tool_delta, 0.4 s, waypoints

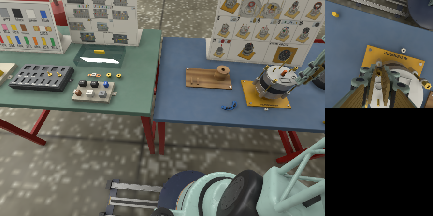R 612 467 439, 0 100 0, -100 0 -6, 12. Base. Camera 1443, 0 85 53, 100 0 0

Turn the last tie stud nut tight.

R500500500500500578496
